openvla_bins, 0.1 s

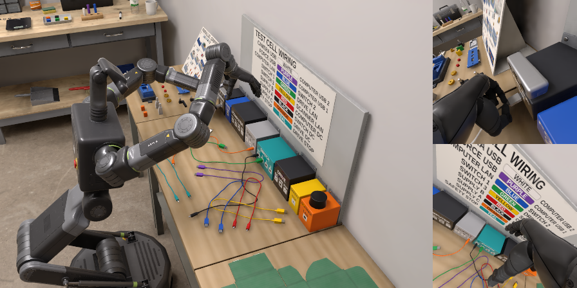R 99 -192 1623, 0 81 59, 93 -21 29, 96, tips 15 -12 123, 21 106 124, 4 106 125, -13 107 122, -28 104 102. L -12 -191 2200, 29 70 65, 35 56 -75, 0, tips 18 -36 106, 19 -53 108, 7 -43 72, -10 -40 64, -21 -40 57. Base. Camera 1183, 0 -81 -59

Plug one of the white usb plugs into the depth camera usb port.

128 128 128 128 128 128 255 128 128 128 128 128 128 128 128 128 128 128 128 128 128 128 130 128 128 128 128 128 0 128 128 128 128 128 128 128 128 127 128 128 128 128 128 128 128 128 128
